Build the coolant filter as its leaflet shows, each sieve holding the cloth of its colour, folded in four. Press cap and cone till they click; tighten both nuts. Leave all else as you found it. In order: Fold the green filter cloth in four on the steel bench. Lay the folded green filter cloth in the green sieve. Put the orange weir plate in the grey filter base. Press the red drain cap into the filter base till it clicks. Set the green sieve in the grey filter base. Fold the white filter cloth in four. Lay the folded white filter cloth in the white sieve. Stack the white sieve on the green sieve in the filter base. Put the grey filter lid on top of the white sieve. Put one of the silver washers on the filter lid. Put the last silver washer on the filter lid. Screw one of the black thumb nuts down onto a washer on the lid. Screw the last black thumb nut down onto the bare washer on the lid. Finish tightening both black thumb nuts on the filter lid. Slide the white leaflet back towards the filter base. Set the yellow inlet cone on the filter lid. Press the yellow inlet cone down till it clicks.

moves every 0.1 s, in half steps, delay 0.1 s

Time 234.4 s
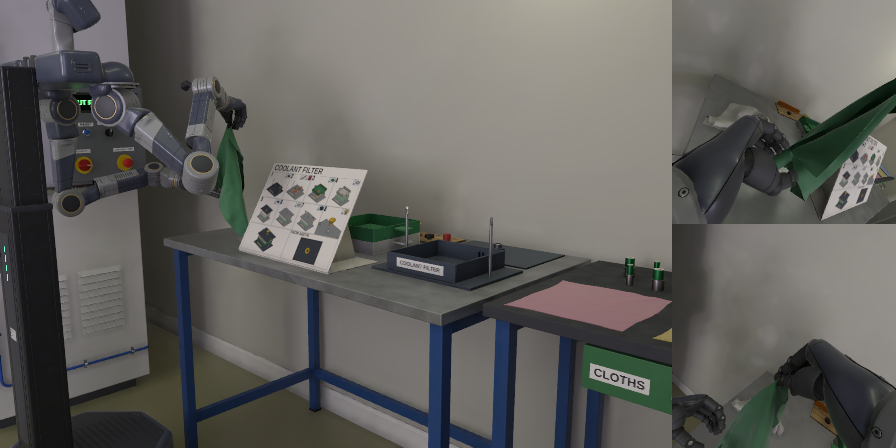C510 R411506766495581558545450574000t514551623i522555627m503552628r487547622l472549609e407536665 L393559782567526430428500431034t515478625i521429625m504429625r488428622l472426609e276567759

L477500515495494493500
L473500520495492493500
L473502517495492493500
L475502518495492493500
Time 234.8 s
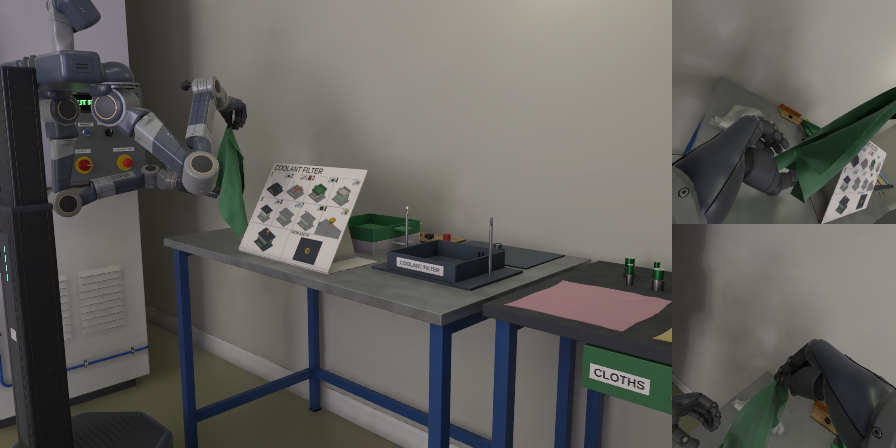C510 R411506766495581558545450574000t514551623i522555627m503552628r487547622l472549609e407536665 L389559785570522432430501428034t515478625i521429625m504429625r488428622l472426609e273567756

L475502518494494495500
L475502518494494495500
L473502520495492493500
L472502518497492495500
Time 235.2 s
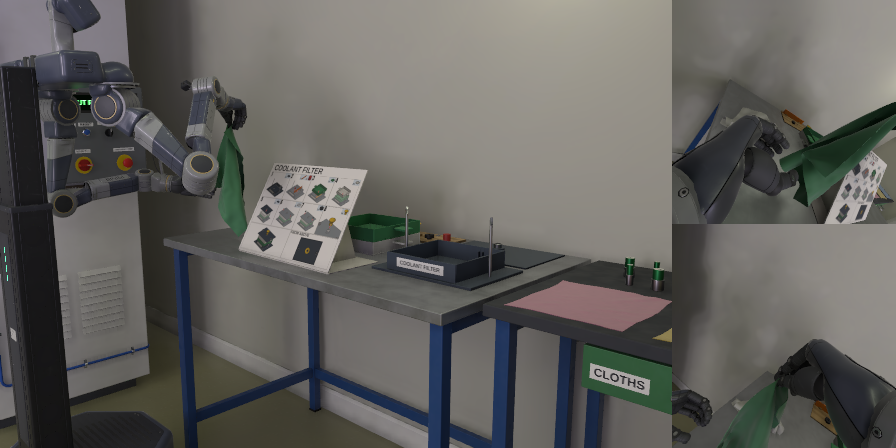C510 R411506766495581558545450574000t514551623i522555627m503552628r487547622l472549609e407536665 L384559790575516436435500424034t515478625i521429625m504429625r488428622l472426609e270567751

L473502517497492495500
L475502518495492493500
L476502516495494493500
L484500510
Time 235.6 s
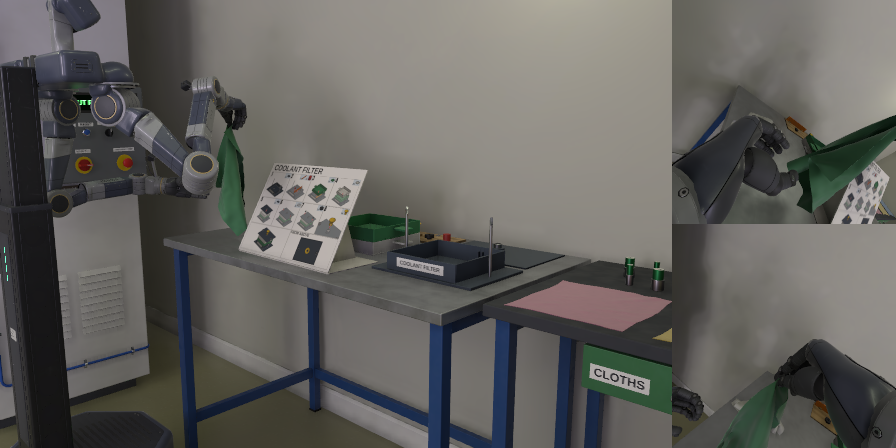C510 R411506766495581558545450574000t514551623i522555627m503552628r487547622l472549609e407536665 L379560793579511440440501420034t515478625i521429625m504429625r488428622l472426609e269566748

hold
hold
L498500499
hold
hold
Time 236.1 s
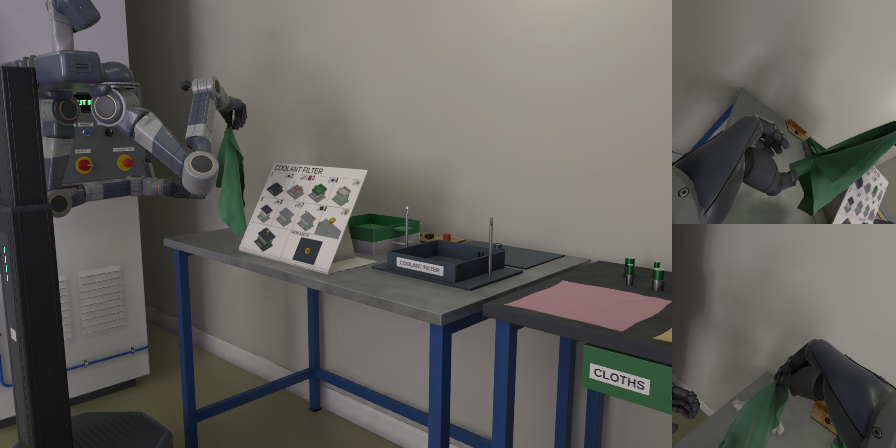C510 R411506766495581558545450574000t514551623i522555627m503552628r487547622l472549609e407536665 L377560795580509441440501420034t515478625i521429625m504429625r488428622l472426609e268566747

hold
hold
hold
hold
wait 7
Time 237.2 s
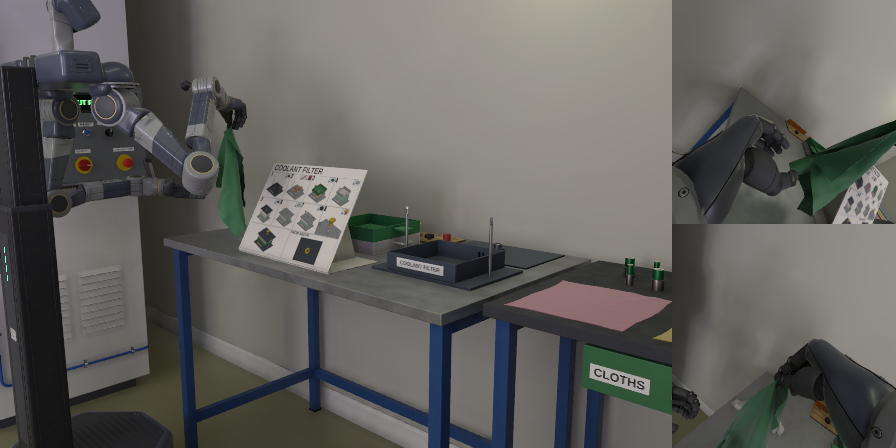C510 R411506766495581558545450574000t514551623i522555627m503552628r487547622l472549609e407536665 L377560795580509441440501420034t515478625i521429625m504429625r488428622l472426609e268566747

hold
hold
hold
hold
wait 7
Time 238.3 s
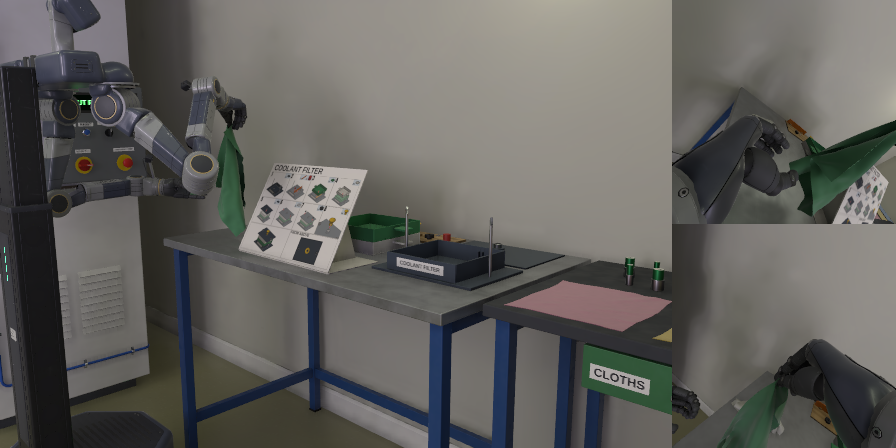C510 R411506766495581558545450574000t514551623i522555627m503552628r487547622l472549609e407536665 L377560795580509441440501420034t515478625i521429625m504429625r488428622l472426609e268566747

hold
hold
hold
hold
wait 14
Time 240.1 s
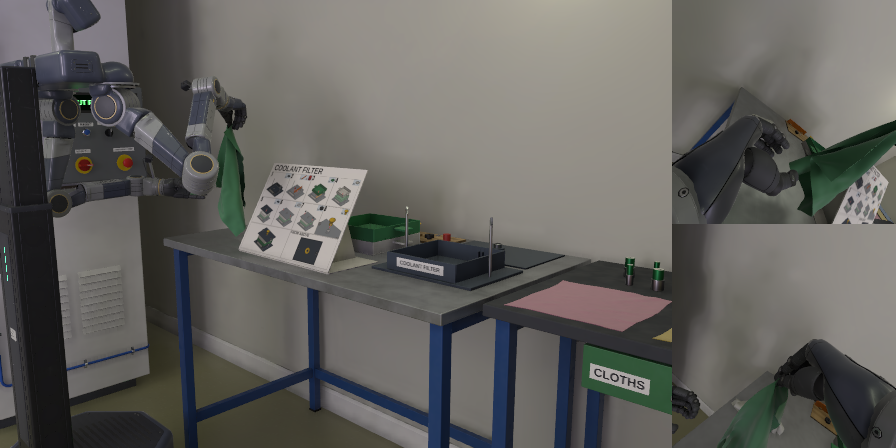C510 R411506766495581558545450574000t514551623i522555627m503552628r487547622l472549609e407536665 L377560795580509441440501420034t515478625i521429625m504429625r488428622l472426609e268566747

hold
hold
hold
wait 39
Le494500508
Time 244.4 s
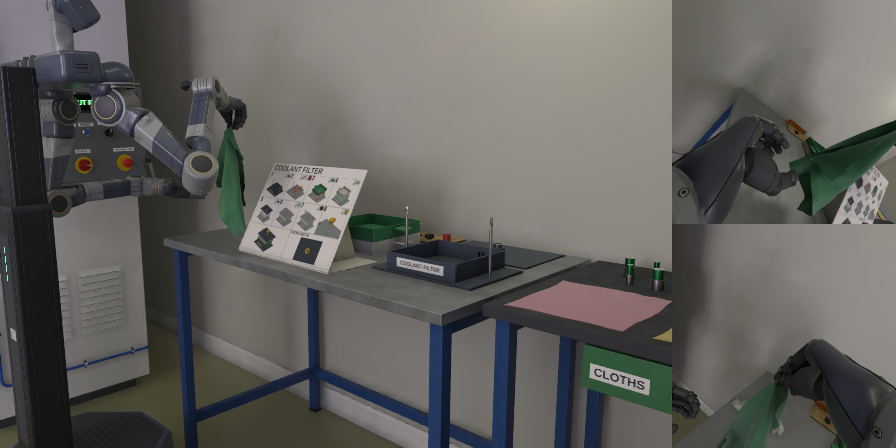C510 R411506766495581558545450574000t514551623i522555627m503552628r487547622l472549609e407536665 L377560795580509441440501420034t515478625i521429625m504429625r488428622l472426609e268566747

Lt500498500i500501500m500502500r500502500l500502500
L500496484498488499500t500494499m500501500
L497494469498472496500t500498500i501500500m500501500l500501500
L497490453499466494500i500501500m500501500l500501500e437482463
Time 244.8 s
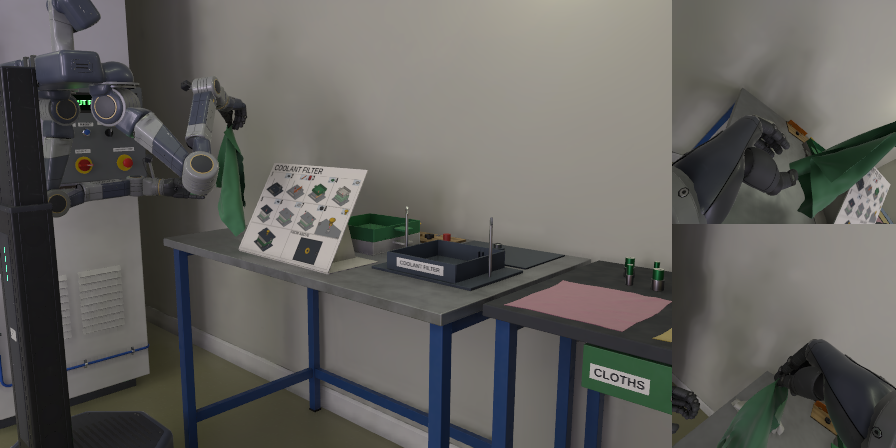C510 R411506766495581558545450574000t514551623i522555627m503552628r487547622l472549609e407536665 L378560794582509444443500418031t515476625i521430625m504430625r488430622l472428609e266566746

L497490451499464494500
L499490455498466496500
L499496460498468499500e460490508
L499494460498468496500e465496536
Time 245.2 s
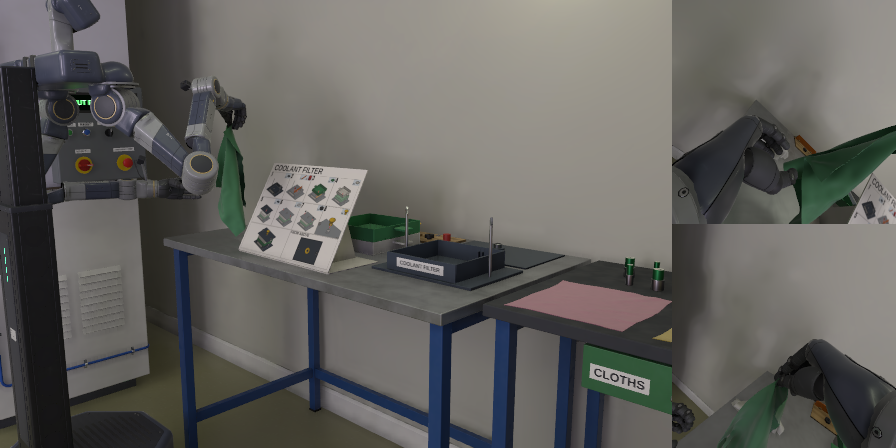C510 R411505765495581558545450574000t514551623i522555627m503552628r487547622l472549609e407536665 L378558785594506467467501406029t515475625i521431625m504431625r488430622l472428609e253562739

L500490459499466494500e483500533
L505488460499468494500e509508523
L517492464498472496500
L527494470500476497500
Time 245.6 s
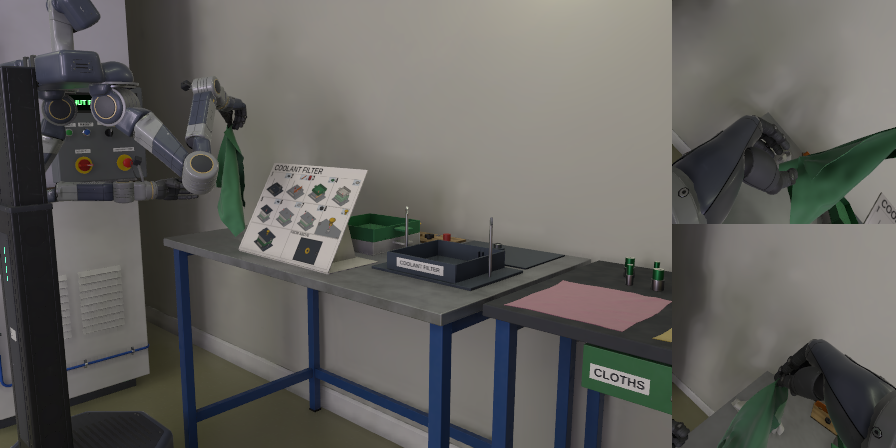C510 R411506766495581558545450574000t514551623i522555627m503552628r487547622l472549609e407536665 L379556777599503490490501400029t515475625i521431625m504431625r488430622l472428609e249562745

L532494474500480497500
L533494476500480497500
L532494474500480497500
L525496476498484499500
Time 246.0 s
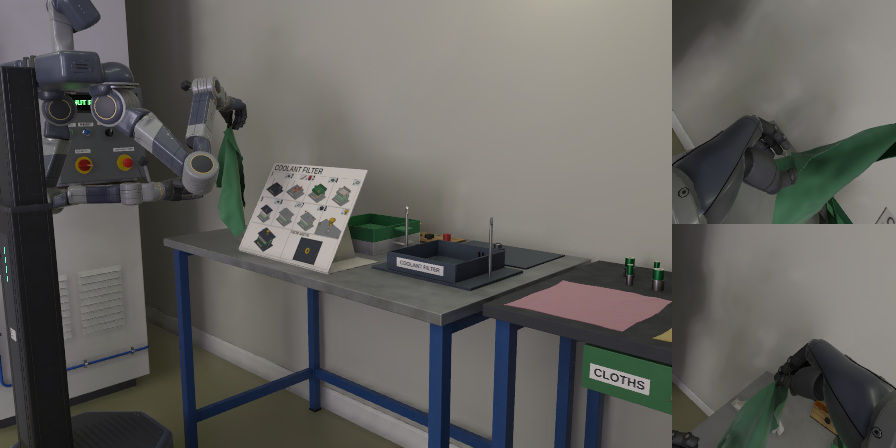C510 R411506766495581558545450574000t514551623i522555627m503552628r487547622l472549609e407536665 L387555770600500509509501400029t515475625i521431625m504431625r488430622l472429609e267567756

L512498489500490500500
hold
hold
hold
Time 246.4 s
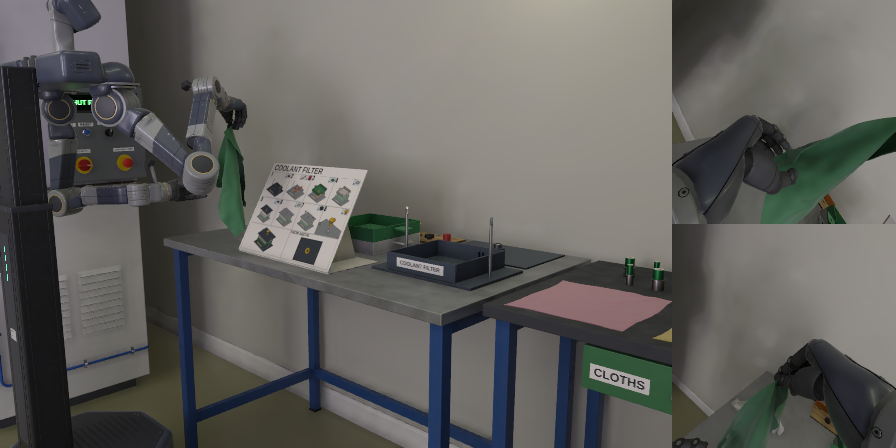C510 R411506766495581558545450574000t514551623i522555627m503552628r487547622l472549609e407536665 L390555768599500515515501401029t515475625i521431625m504431625r488430622l472429609e273567759

hold
hold
hold
L496498502
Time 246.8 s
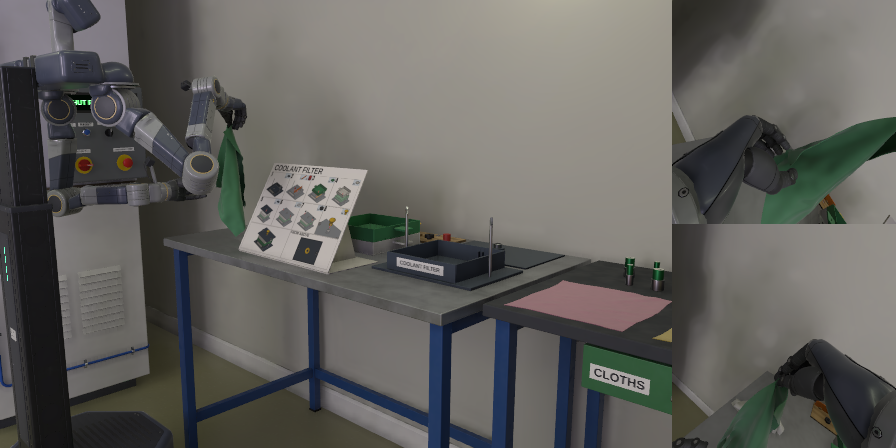C510 R411506766495581558545450574000t514551623i522555627m503552628r487547622l472549609e407536665 L390555768599500515515501401029t515475625i521431625m504431625r488430622l472429609e273567759

hold
hold
hold
hold
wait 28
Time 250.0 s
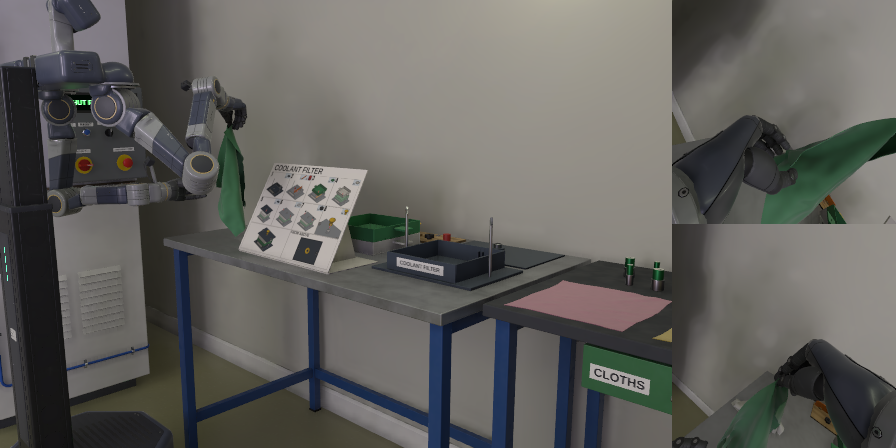C510 R411506766495581558545450574000t514551623i522555627m503552628r487547622l472549609e407536665 L389554768599500515515501401029t515475625i521431625m504431625r488430622l472429609e272567759

L506500505
L515498510
L517498514
L515500513
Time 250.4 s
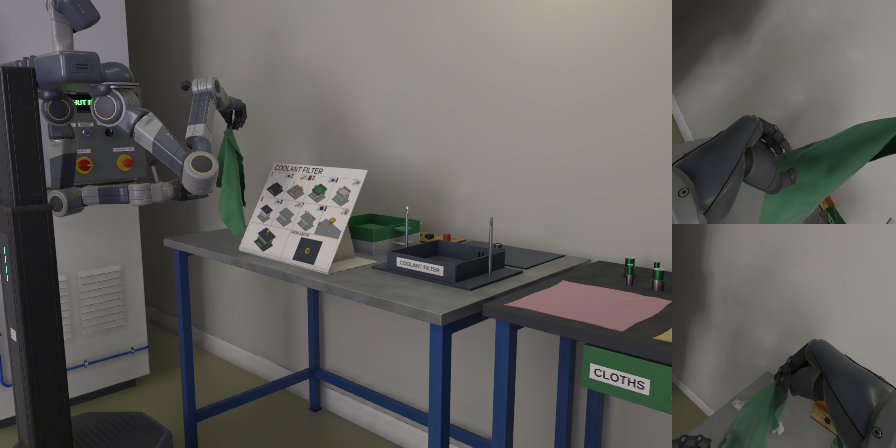C510 R411506765495581558545450574000t514551623i522555627m503552628r487547622l472549609e407536665 L391554769599500515515500401029t515475625i521431625m504431625r488430622l472429609e274567760

L512500510
L510498510
L507498511
L507500511
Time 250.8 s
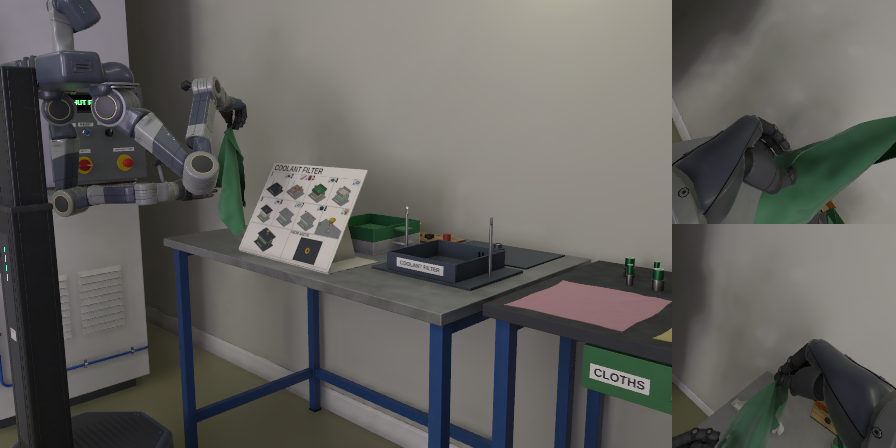C510 R411506766495581558545450574000t514551623i522555627m503552628r487547622l472549609e407536665 L395554772599500515515501401029t515475625i521431625m504431625r488430622l472429609e277567761

L507500511
L507498511
L507498511
L507500511
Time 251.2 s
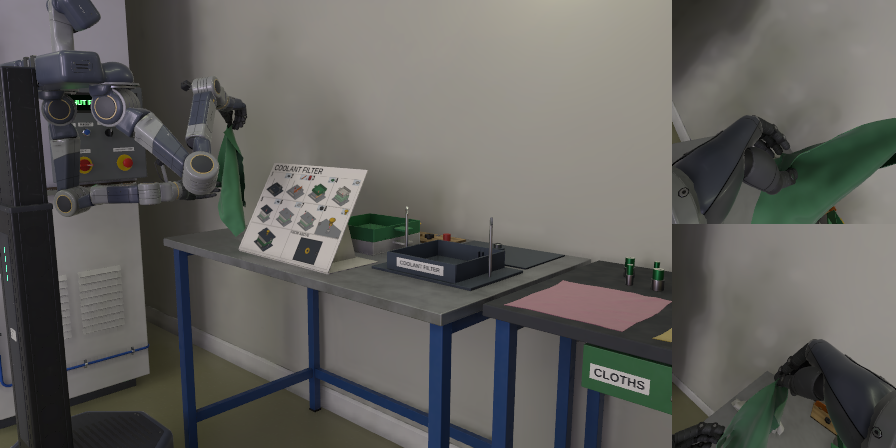C510 R411506766495581558545450574000t514551623i522555627m503552628r487547622l472549609e407536665 L397554774599500515515501401029t515475625i521431625m504431625r488430622l472429609e279567762

L505500509
L505500509
hold
L499498502
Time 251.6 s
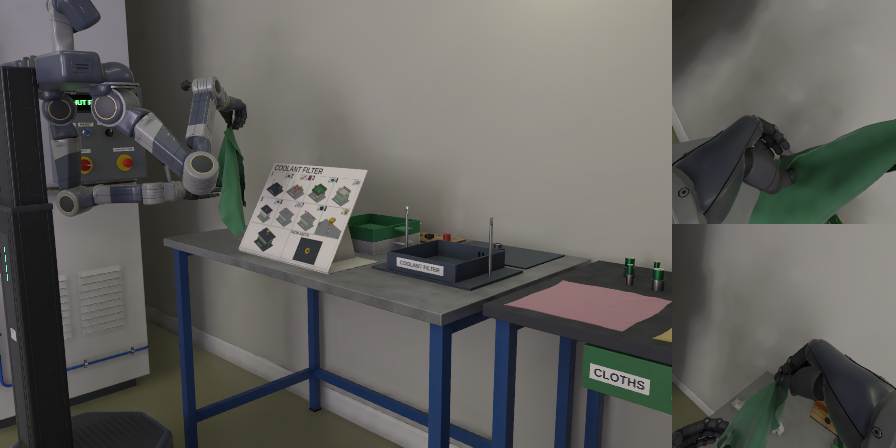C510 R411506766495581558545450574000t514551623i522555627m503552628r487547622l472549609e407536665 L399555777599500515515501401029t515475625i521431625m504431625r488430622l472429609e280567762

hold
hold
hold
hold
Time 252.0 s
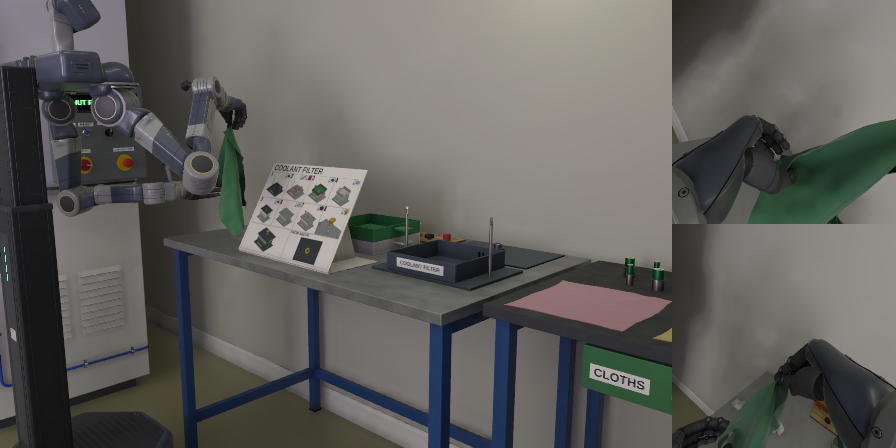C510 R411506766495581558545450574000t514551623i522555627m503552628r487547622l472549609e407536665 L399555777599500515515501401029t515475625i521431625m504431625r488430622l472429609e280567762

hold
hold
hold
hold
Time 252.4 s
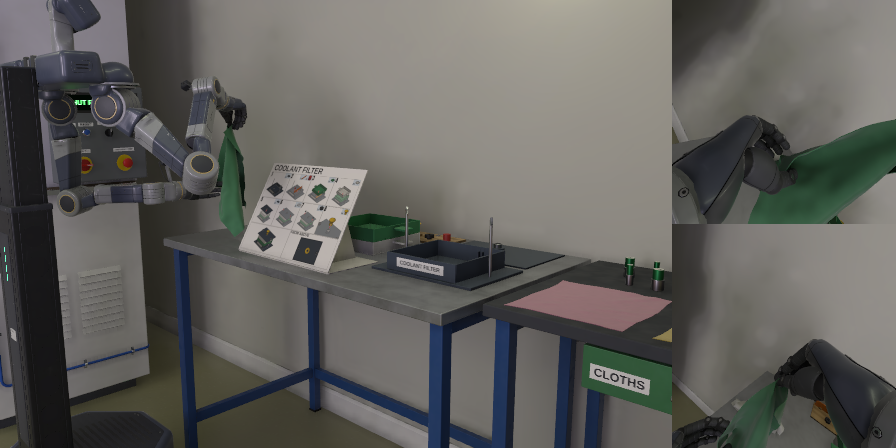C510 R411506766495581558545450574000t514551623i522555627m503552628r487547622l472549609e407536665 L399555777599500515515501401029t515475625i521431625m504431625r488430622l472429609e280567762

hold
hold
hold
hold
hold
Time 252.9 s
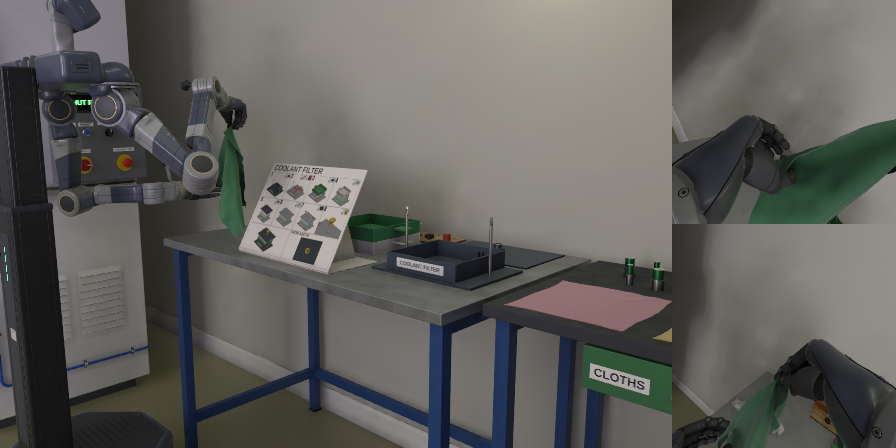C510 R411506766495581558545450574000t514551623i522555627m503552628r487547622l472549609e407536665 L399555777599500515515501401029t515475625i521431625m504431625r488430622l472429609e280567762

hold
hold
hold
hold
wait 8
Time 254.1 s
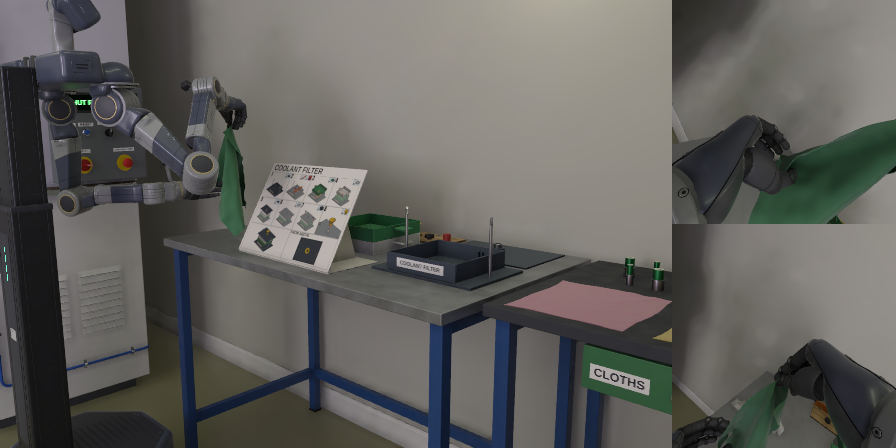C510 R411506766495581558545450574000t514551623i522555627m503552628r487547622l472549609e407536665 L399555777599500515515501401029t515475625i521431625m504431625r488430622l472429609e280567762

hold
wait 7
L498498499t500494500i500504500m500505500r500506500l500505500
L500498497
L501498496m500505500r500506500l500505500
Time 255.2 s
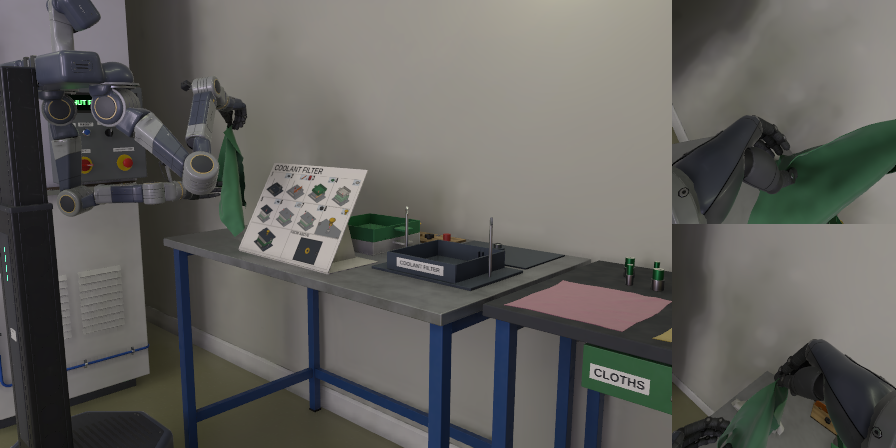C510 R411506766495581558545450574000t514551623i522555627m503552628r487547622l472549609e407536665 L399555777599500515515501401025t515473625i521433625m504433625r488433622l472431609e281567762

L501498496t500495500i500504500m500505500r500506500l500505500
Lt500495500i500504500m500505500r500506500l500506500
L500500497t500495500m500505500r500506500l500506500
L500498497t500495500i500504500m500506500r500506499l500506500
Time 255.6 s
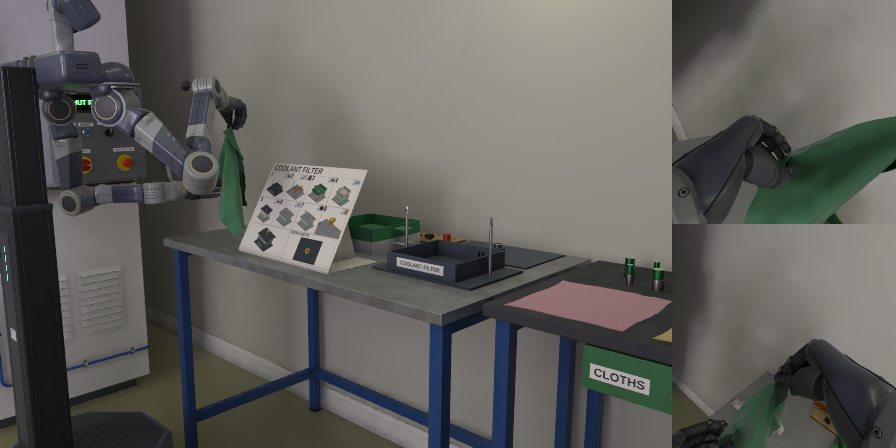C510 R411506766495581558545450574000t514551623i522555627m503552628r487547622l472549609e407536665 L400554776599500515515501401013t515466625i521437625m504439626r488441622l472438609e282567763

L500498497t500495500i500504501m500505500r500506499l500506500
L500498497t500495500m500506500r500506500l500506500
L500498497t500494500i500505500m500506500r500505500l500506500
Lt500494500i500507500m500506500r500505500l501506500
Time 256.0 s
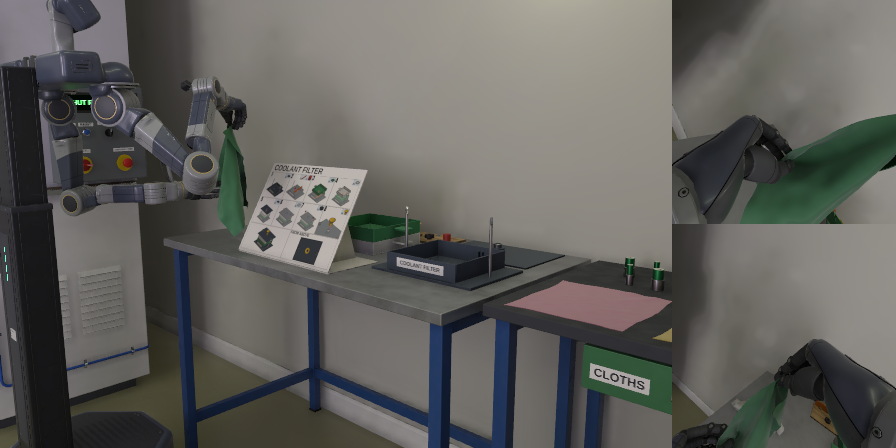C510 R411506766495581558545450574000t514551623i522555627m503552628r487547622l472549609e407536665 L401554775599500515515501401000t515460625i521442626m504447626r488449622l472446609e283567763

Lt500494499i500507499m500506499r500505500l501505500
Lt500494499i500508499r500503500
Lt500494499i500505499m500503499
Lt501479492i499513495m501506497
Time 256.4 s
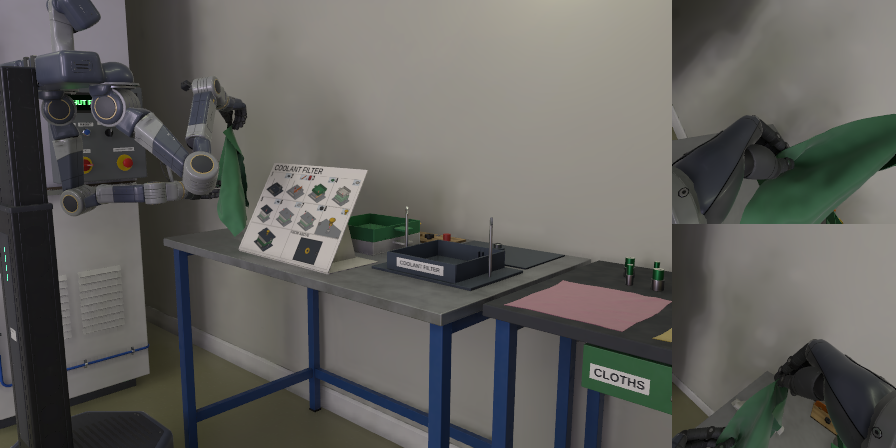C510 R411506766495581558545450574000t514551623i522555627m503552628r487547622l472549609e407536665 L401554775599500515515501401000t515460626i521445627m504450626r488453622l473451610e283567763

Lt504462481i498522490m501511494
Lt506450470i497530485m502516491
hold
Lt506455472m503512493
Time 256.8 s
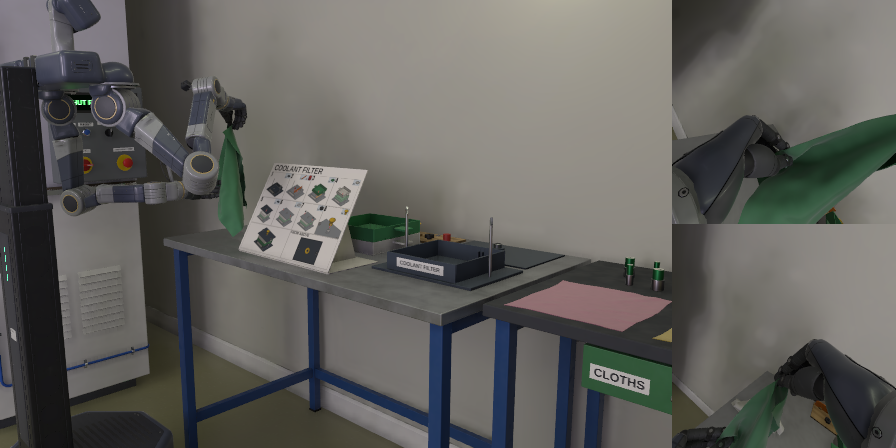C510 R411506766495581558545450574000t514551623i522555627m503552628r487547622l472549609e407536665 L401554775599500515515501401000t515453624i522444627m503454625r488453622l473451609e283567763

hold
hold
hold
hold
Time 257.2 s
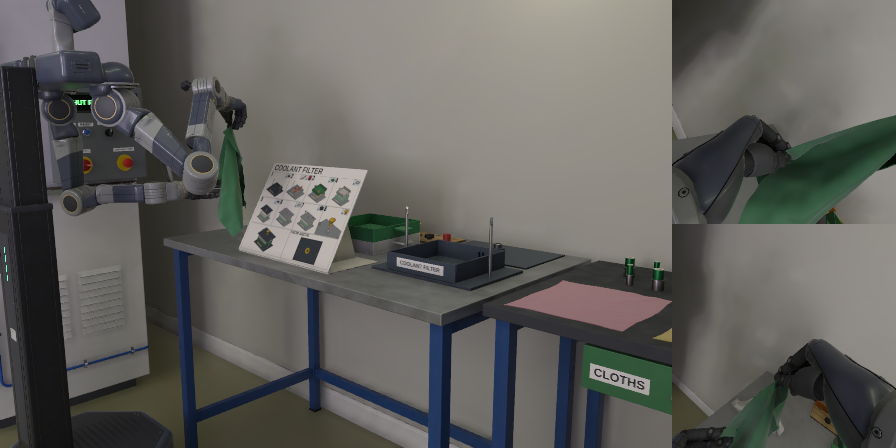C510 R411506766495581558545450574000t514551623i522555627m503552628r487547622l472549609e407536665 L401554775599500515515501401000t515450623i523443627m504453625r488453622l473451609e283567763

hold
hold
hold
hold
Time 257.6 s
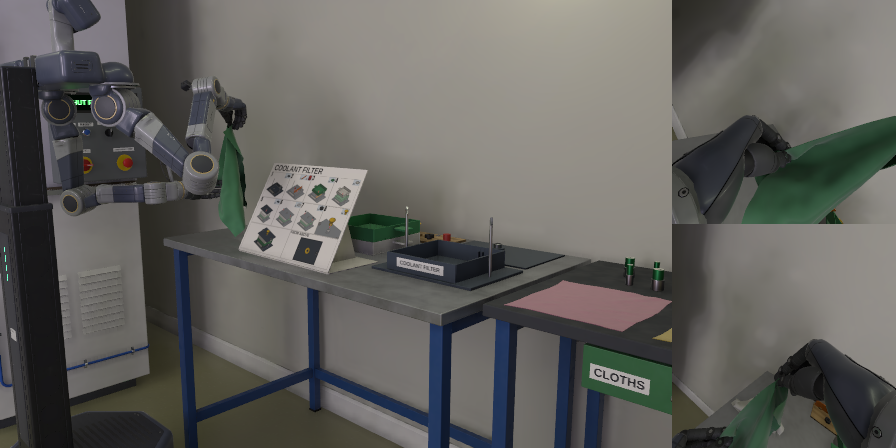C510 R411506766495581558545450574000t514551623i522555627m503552628r487547622l472549609e407536665 L401554775599500515515501401000t515450623i523443627m504453625r488453622l473451609e283567763

hold
hold
hold
hold
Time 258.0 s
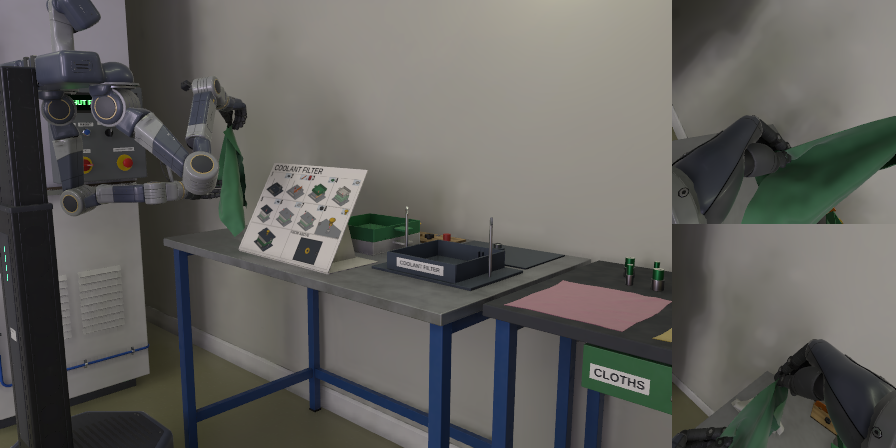C510 R411506766495581558545450574000t514551623i522555627m503552628r487547622l472549609e407536665 L401554775599500515515501401000t515450623i523443627m504453625r488453622l473451609e283567763

hold
hold
hold
hold
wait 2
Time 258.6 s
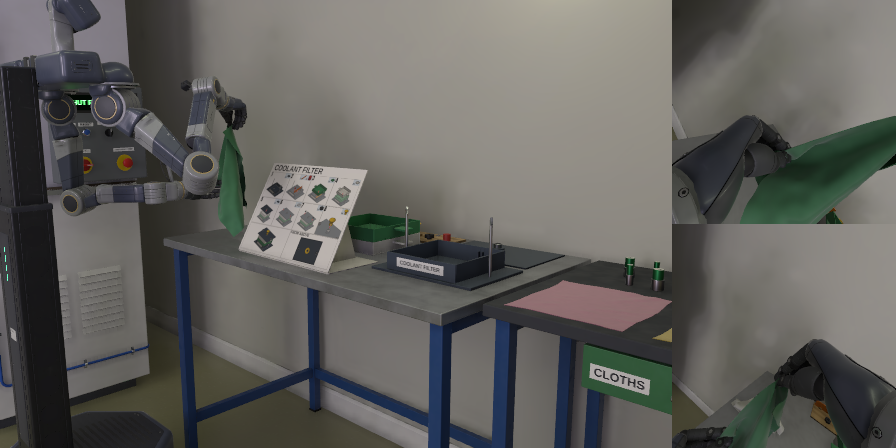C510 R411506766495581558545450574000t514551623i522555627m503552628r487547622l472549609e407536665 L401554775599500515515501401000t515450623i523443627m504453625r488453622l473451609e283567763

hold
hold
hold
hold
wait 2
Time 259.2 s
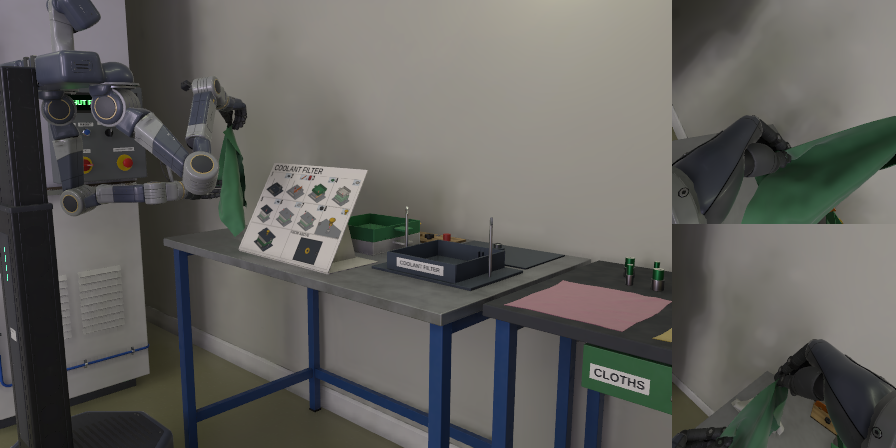C510 R411506766495581558545450574000t514551623i522555627m503552628r487547622l472549609e407536665 L401554775599500515515501401000t515450623i523443627m504453625r488453622l473451609e283567763

hold
Le507496516
Le511496525
Le511496525
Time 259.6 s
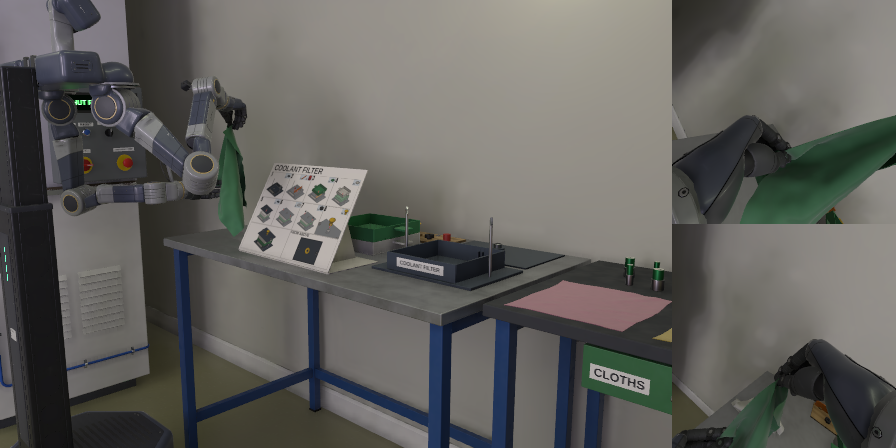C510 R411506765495581558545450574000t514551623i522555627m503552628r487547622l472549609e407536665 L401554775599500515515501401000t515450623i523443628m504453625r488453622l473451609e283566765

L498500499e511494525
Le513492529
Le514492533
L497498500e518490535
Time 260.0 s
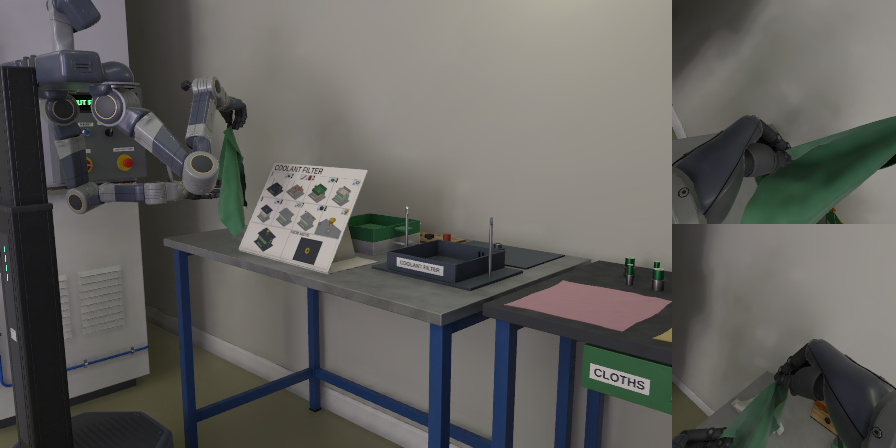C510 R411506766495581558545450574000t514551623i522555627m503552628r487547622l472549609e407536665 L401554775599500515515501401000t515450623i523443627m504453625r488453622l473451609e286565770

L495498503500508500500e495496525
L491496508500518503500e458504504
L487496510500526503500e437510485
R494498501 L488494508500526500500e438508477
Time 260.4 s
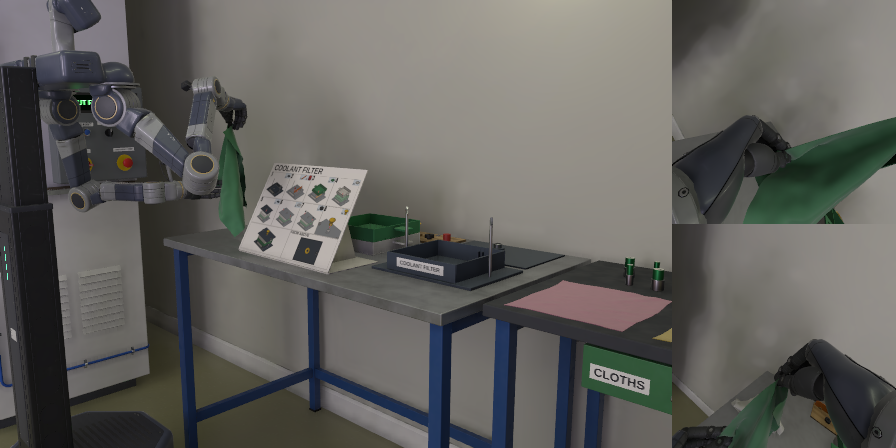C510 R411506766495581558545450574000t514551623i522555627m503552628r487547622l472549609e407536665 L401554776600501509509501400000t515450623i523443627m504453625r488453622l473451609e283564775

L491492508500526500500e452502492
L492492509502526501500e463492532
L490494512503528503500
L489496514502530504500
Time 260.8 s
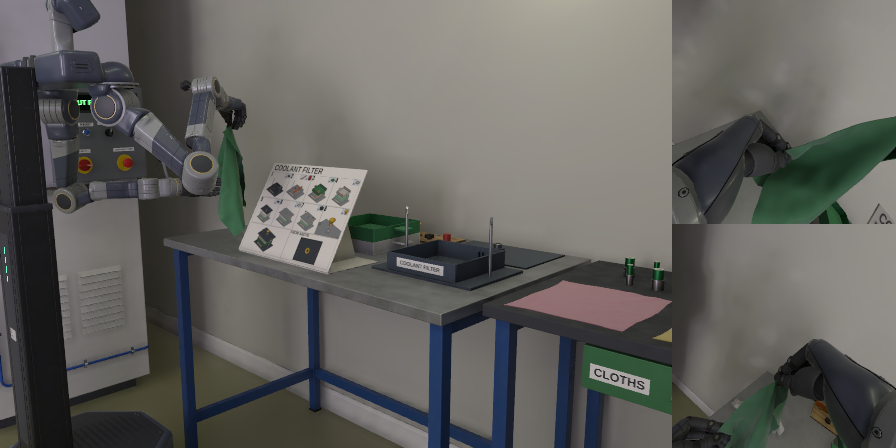C510 R411506765495581558545450574000t514551623i522555627m503552628r487547622l472549609e407536665 L399553777599502488488501401000t515450623i523443627m504453625r488453622l473451609e272565775

L487496513500530503500
L487494510500528503500
L490494510500528503500
L492494509502530501500
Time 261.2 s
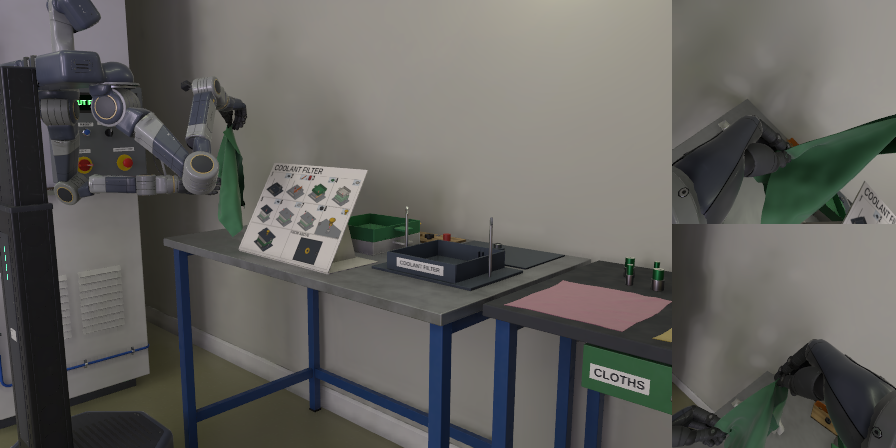C510 R411506766495581558545450574000t514551623i522555627m503552628r487547622l472549609e407536665 L397552778594504467467501406000t515449623i523443627m504453625r488453622l473451609e266558790

L492496509502530501500
L491494511500530503500
L491494511502530504500
L491494508503528503500
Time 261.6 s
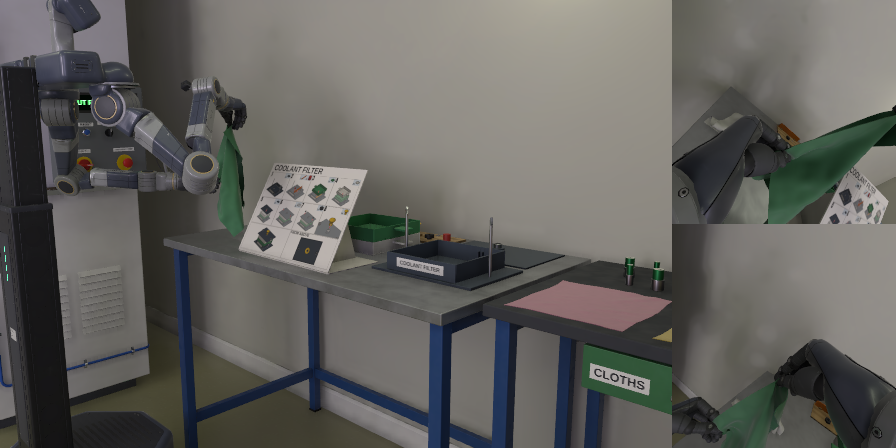C510 R411506766495581558545450574000t514551623i522555627m503552628r487547622l472549609e407536665 L395551780584506446446501416000t515449623i523444627m504453625r488453622l473451609e262552800

L491494508502528501500
L492494506500530503500t507461474
L494494508500528503500
L493496505502516501500
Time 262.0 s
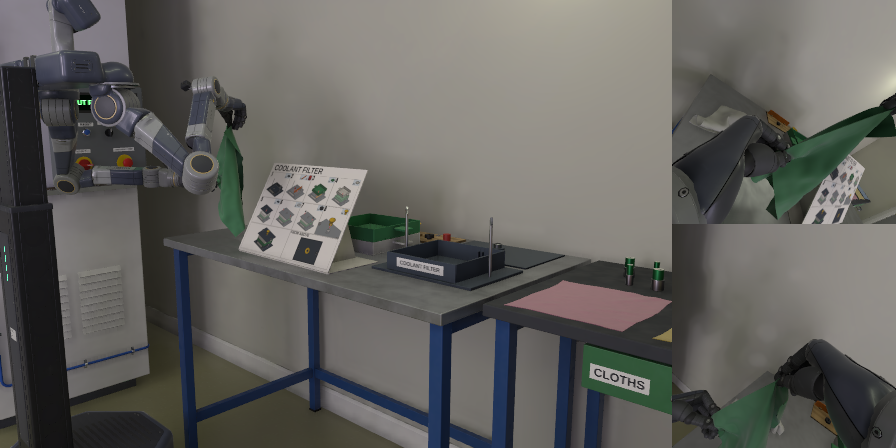C510 R411506766495581558545450574000t514551623i522555627m503552628r487547622l472549609e407536665 L393551781570508429429500430000t515449623i523444627m504453625r488453622l473451609e261551800

hold
hold
hold
hold
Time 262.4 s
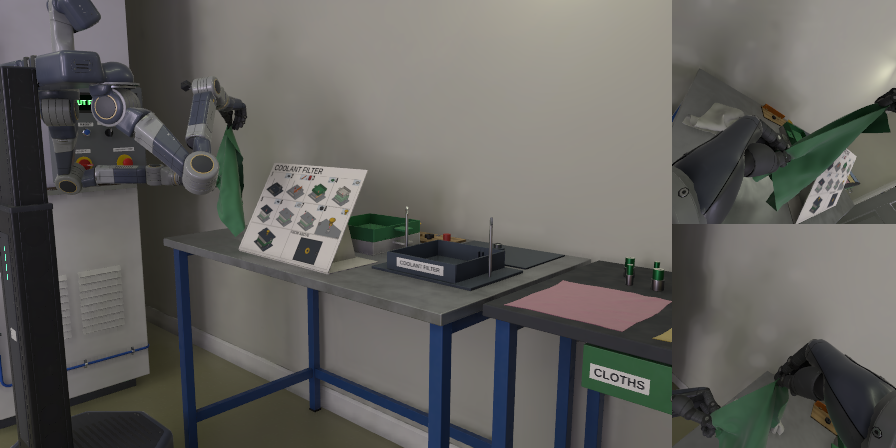C510 R411506766495581558545450574000t514551623i522555627m503552628r487547622l472549609e407536665 L392550782565509424424500435000t515449623i523444627m504452625r488453622l473451609e261551800

L500500497
hold
hold
hold
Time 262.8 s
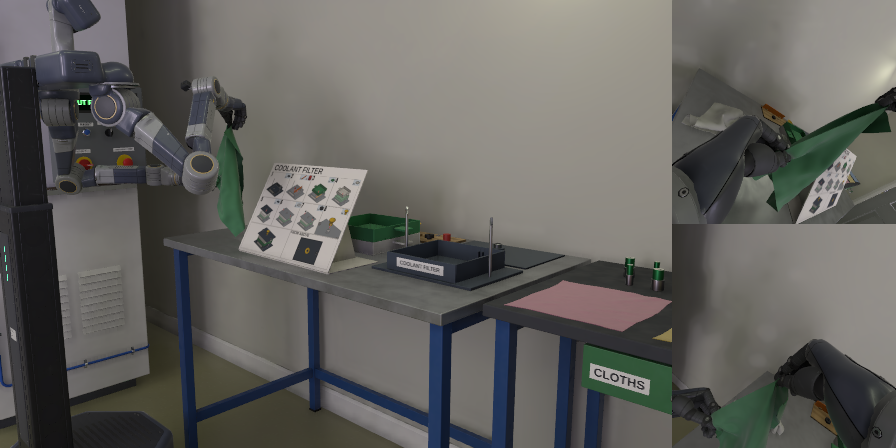C510 R411506766495581558545450574000t514551623i522555627m503552628r487547622l472549609e407536665 L392550781565509425424500435000t515449623i523444627m504452625r488453622l473451609e262551800

hold
L498498499
Le504510485
Le504522470
Le507526464
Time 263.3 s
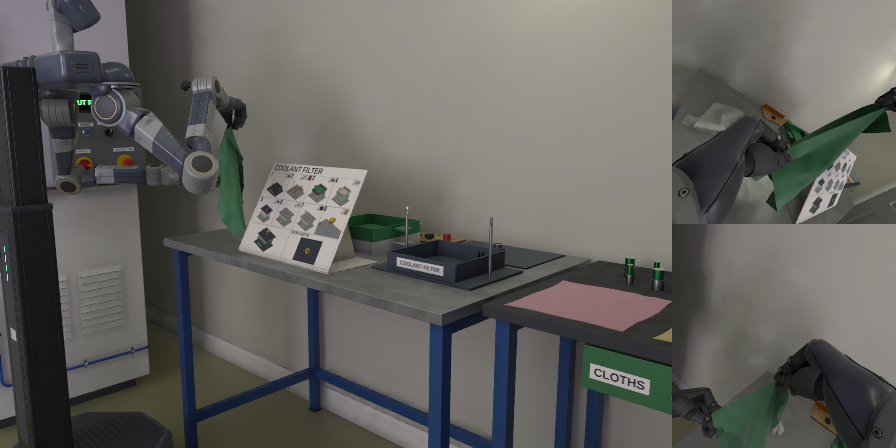C510 R411506766495581558545450574000t514551623i522555627m503552628r487547622l472549609e407536665 L393550781565509424424500435000t515449623i523444627m504452625r488453622l473451609e262552799

Le507524464
R497502497500502497500 L490496502509500502500e497508485
R495504496498502496500 L482490509518498507500e485482524
R494506495497502497500 L479486513524496509500e478462552
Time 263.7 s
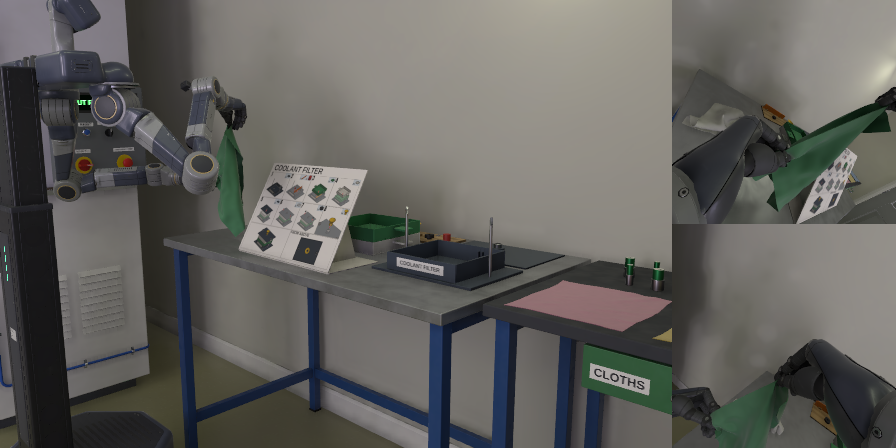C510 R411506765496582558545450574000t514551623i522555627m503552628r487547622l472549609e406536665 L392550782565513425424502435000t515449623i523444627m504452625r488453622l473451609e261555795

R494506495497502497500 L477484515525496510500e478454557
R494506495497502497500 L479484513525498510500e483460546
R495506493497502497500 L480484509524498509500e488476524
R495508493497502497500 L480482509524498509500
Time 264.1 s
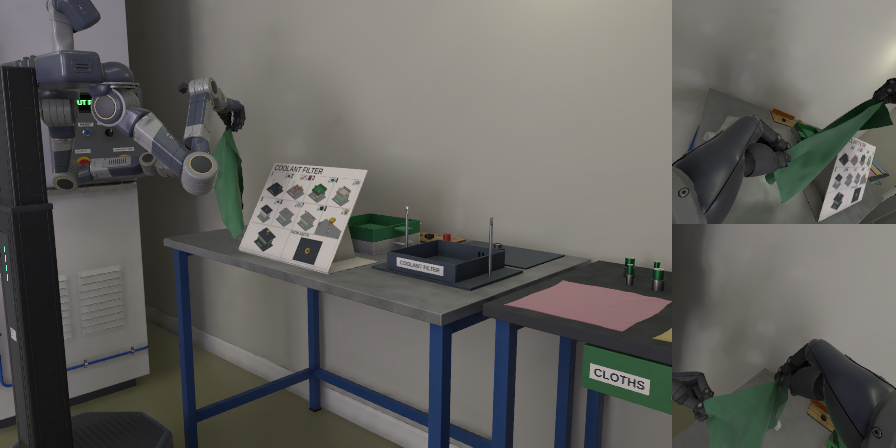C510 R410508765499583556545451574000t514551623i522555627m502552628r487547622l472549609e406537664 L387548785565532431426509434000t515449623i523444627m504452625r488453622l473451609e257547804

R495508493495502496500 L480480512526496509500
R495506493495502496500 L480480512526496509500
R495506496497502497500 L480478512525498510500
R495506496497504497500 L480476512525498510500
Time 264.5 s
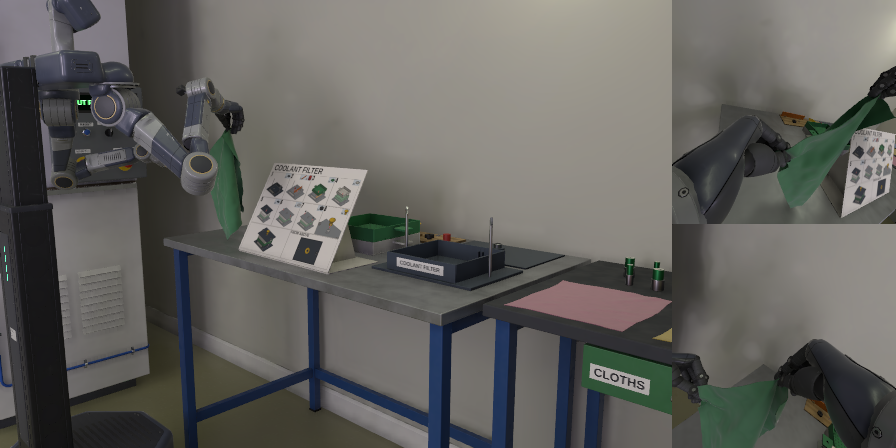C510 R410510763502585553545452575000t514551623i522555627m502552628r487547622l472549609e406537664 L383544789564549441427516434000t515449623i523444627m503452625r488453622l473451609e255547804

R495506493497504497500 L483476512524496509500
R495506493495502496500 L484476510524496509500
R495506493 L482474509525498510500
R494506495497502497500 L484472507525498510500
